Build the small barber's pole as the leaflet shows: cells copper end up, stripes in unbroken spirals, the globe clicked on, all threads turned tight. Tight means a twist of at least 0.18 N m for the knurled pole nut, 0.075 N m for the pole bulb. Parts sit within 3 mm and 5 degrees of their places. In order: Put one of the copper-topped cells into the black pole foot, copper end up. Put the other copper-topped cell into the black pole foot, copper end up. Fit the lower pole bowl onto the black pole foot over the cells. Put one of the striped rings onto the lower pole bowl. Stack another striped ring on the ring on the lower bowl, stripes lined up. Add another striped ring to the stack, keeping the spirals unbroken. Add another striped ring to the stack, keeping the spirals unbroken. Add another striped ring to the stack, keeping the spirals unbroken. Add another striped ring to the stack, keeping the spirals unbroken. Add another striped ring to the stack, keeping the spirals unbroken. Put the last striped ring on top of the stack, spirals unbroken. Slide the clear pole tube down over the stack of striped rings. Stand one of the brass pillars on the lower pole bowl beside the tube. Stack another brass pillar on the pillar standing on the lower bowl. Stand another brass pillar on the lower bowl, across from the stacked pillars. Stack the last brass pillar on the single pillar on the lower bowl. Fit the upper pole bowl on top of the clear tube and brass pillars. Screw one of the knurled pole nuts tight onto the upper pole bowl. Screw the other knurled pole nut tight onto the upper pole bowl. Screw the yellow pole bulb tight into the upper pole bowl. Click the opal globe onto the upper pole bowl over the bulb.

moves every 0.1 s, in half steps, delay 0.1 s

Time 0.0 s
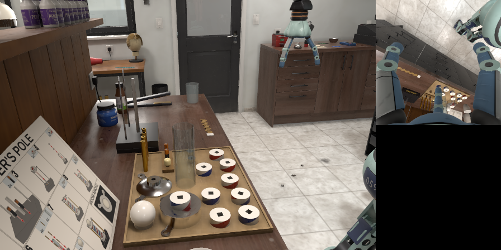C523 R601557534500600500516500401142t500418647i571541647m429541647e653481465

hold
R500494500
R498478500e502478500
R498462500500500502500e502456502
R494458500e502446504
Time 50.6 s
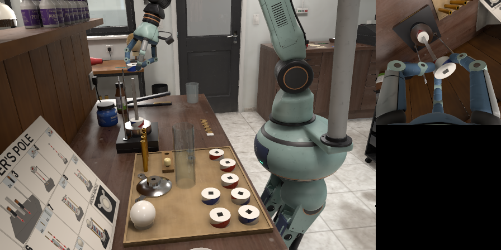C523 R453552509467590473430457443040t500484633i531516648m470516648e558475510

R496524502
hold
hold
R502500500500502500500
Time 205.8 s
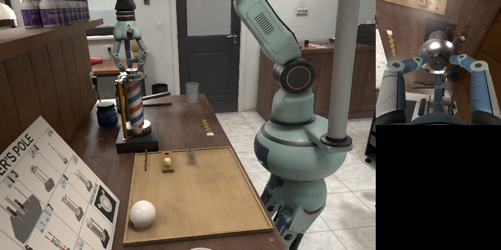C523 R448551507501600500403501523051t500466646i529517646m471517646e535487506

R500502500500500500500
hold
R500500500
R500494500t500504500i497498500m504498500
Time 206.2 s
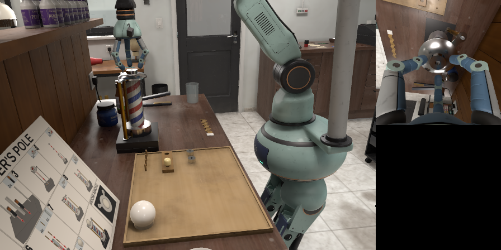C523 R448551507501600500403501523051t500466646i529517646m471517646e535487506

R504472496500494500500
R511454489500486500500t500504500i497498500
R535470470500480500500t500504500i496498500m503498500
R557504449500474500500i497498500m503498500
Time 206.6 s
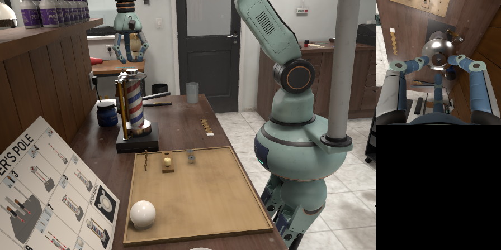C523 R450545505501600500401501516043t500471646i526515646m474515646e536486506

R567538440500470500500t500501500i499499500m501499500
R565560441500468500500t500505499i493496498m507496498
R561570445500466500500t500501500i498498500m502499500
R561570445500464500500t500506498i492495497m508496497
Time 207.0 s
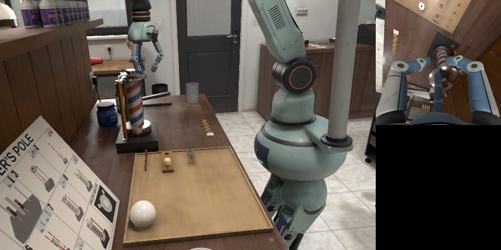C523 R464554492500600500400500492033t500475646i521512645m479512645e549479502

R563570445498464500500t500499501i502501501m498501501
R563570443498464500500t500498501
R563570443500464500500
R561570445500464500500
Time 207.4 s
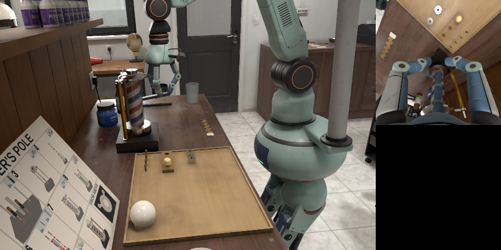C523 R478570480500600500406500465033t500475646i521512646m479512646e557475500

R561570445500466500500
R561572445500466500500
R555576449498468500500
R548584455498470498500
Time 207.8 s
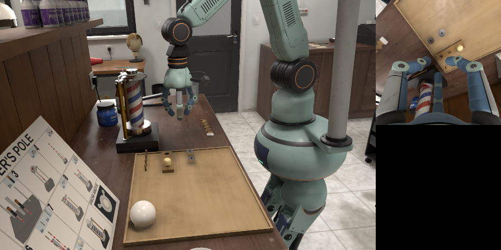C523 R492586468499600501419500442035t500474646i522513646m478512646e560475496

R536592468500470500500
R525596479500474500500
R511584489498484500500
R504562496498492500500
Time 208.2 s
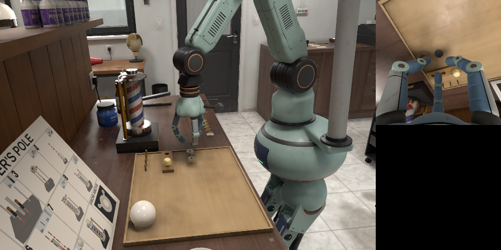C523 R499606461500600501432500427035t500474646i522513646m478512646e553478490

R500534500
hold
hold
hold
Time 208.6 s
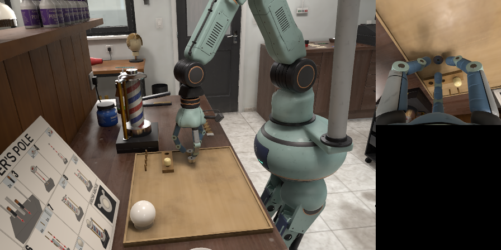C523 R499612461500600500434500425035t500474646i522513646m478512646e548481487

R500516500
R500532500
R500538500500498498500
R500534500
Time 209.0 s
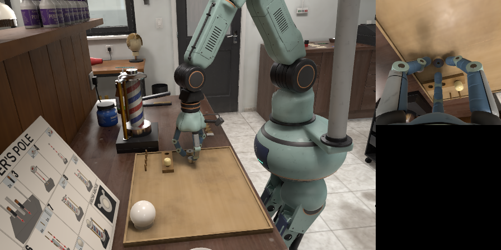C523 R499617461500600500434500425035t500474646i522513646m478512646e546483486

R500520502
R500506502
hold
hold
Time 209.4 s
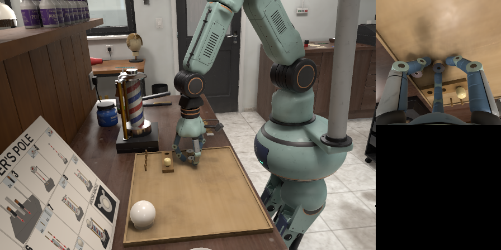C523 R499620461500600500435500424035t500474646i522513646m478512646e542485485

Rt500504500i496498500m504498500
hold
Rt500504500i496498500
Rt500504500i496498500m504498500
Rt500504500i496498500
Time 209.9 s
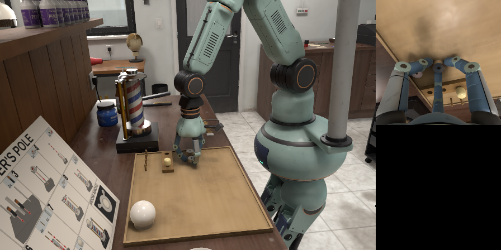C523 R499620461500600500434500424027t500478646i519511646m481511646e542485485

Rt500504500i496498500m504498500
Rt500499500i500499500m504498500
Rt500503499i496498498m503498499
Rt500508496i490494494m509495495
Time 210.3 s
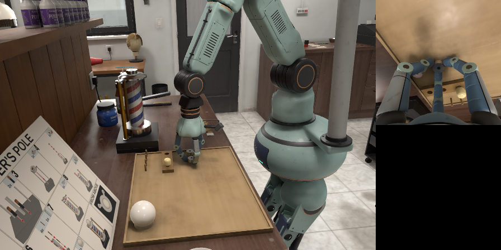C523 R499620461500600500434500424022t500480647i517510647m484509647e542485485

Rt500510496i488493494m511494494
R500490500
R500472500
R498448502500494500500
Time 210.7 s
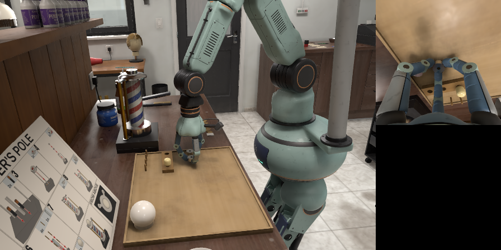C523 R499619461500600500434500424020t500482646i516509646m485509646e543485485

R496424506500484500500
R489410517500476500500
R477406529500472500500t500509496i487493494m512493494
R468412542500468500500t500511495i486492492m513492492
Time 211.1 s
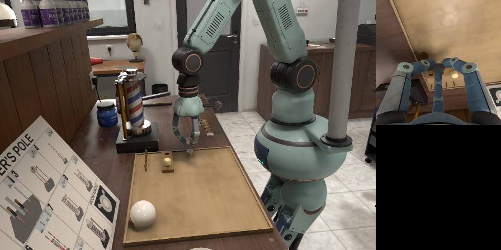C523 R497601464500600500445500416020t500482646i516509646m485509646e552478491

R459420554502464500500t500512494i484491491m515492491
R453426561502462500500
R451430565502462500500i485491492
R451430565502460500500
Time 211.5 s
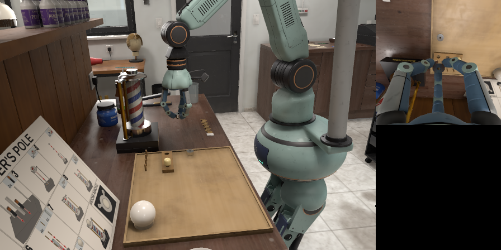C523 R488584476500600499470499405019t500482646i515509646m485508646e559475497

R451430565502458500500
R453432563502458500500
R453432563500458500500
R451432563500458500500
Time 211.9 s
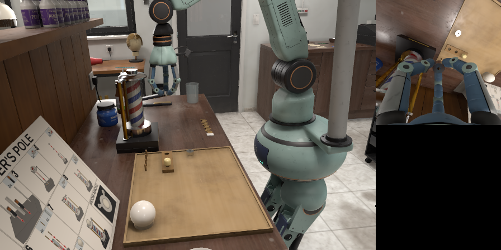C523 R477568490500600499502499400019t500482646i516509646m485509646e559475502

R451432565502458502500
R451432565502458502500
R451430565502458500500
R449434563502462500500
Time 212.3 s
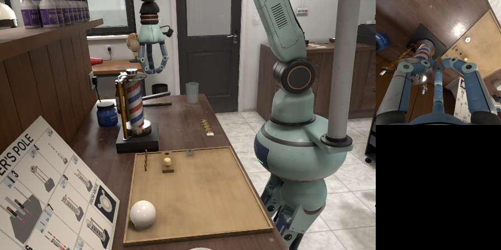C523 R467553505500600499533499406019t500482646i516509646m485509646e554476505

R443436561502462500500
R435448555502462502500
R420464550500464502500
R414494537500468500500
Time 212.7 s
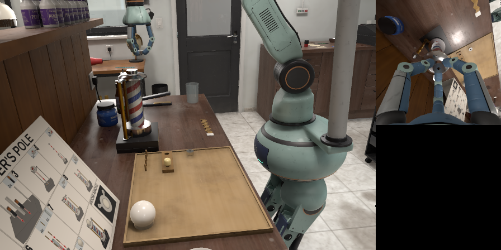C523 R453540518500600500559500419019t500482646i516509646m485509646e542482509

R415530518502470500500
R438548505502476502500
R468550500500484502500
R490536501500492502500i484492492
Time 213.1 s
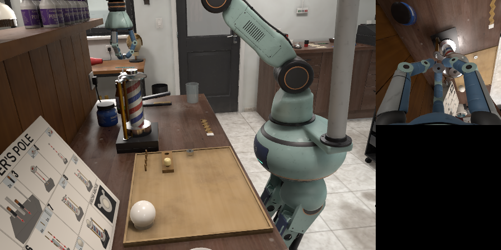C523 R438546522501600500574500433019t500482646i516509646m485509646e524497512

Rt500510496i486494493m512493494
R500502500500500500500t500508497i488494495m510494495
Ri489494495
hold
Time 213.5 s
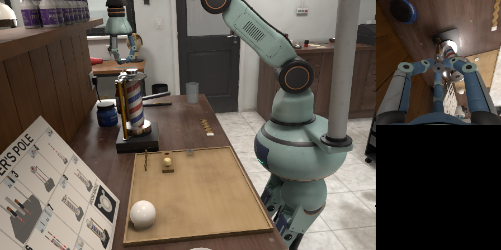C523 R437549522500600500576500435020t500482646i516509646m485508646e523498513

R500502498500494500500
R498508498500484500500
R498512500500476500500
R498512500500474500500
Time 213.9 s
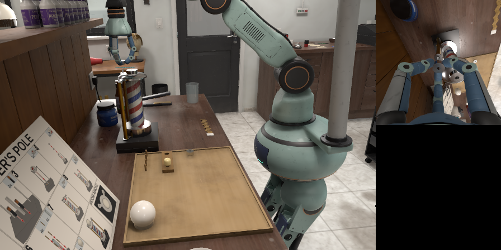C523 R437550522500600500581500441020t500482646i516509646m485508646e523498512

R500510500500474500500
R500512498502476500500
R498508498502482502500
R498504500500490500500
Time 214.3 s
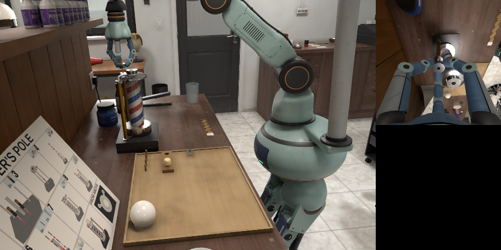C523 R437553521501600501590500457020t500482646i516509646m485508646e523498512

R500500500
hold
hold
R502500500502502502500
hold
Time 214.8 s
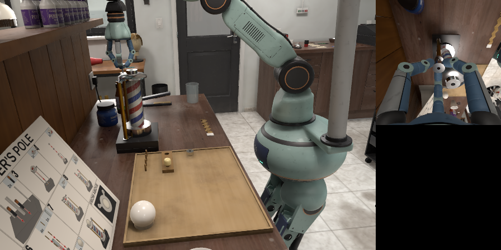C523 R437553521501600500592500460020t500482646i516509646m485508646e523498512

R502502500502500502500
R500508500
R500510500
R500512500
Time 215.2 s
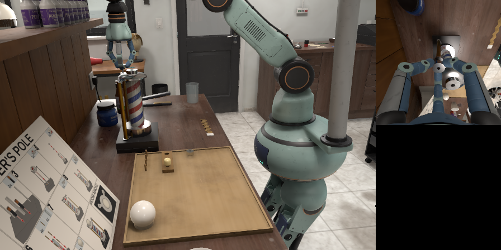C523 R437554521499600502591501459020t500482646i516509646m485508646e524497512

R500512500m510496495
R500510500
hold
R500502500t500509496i488493494m511495495
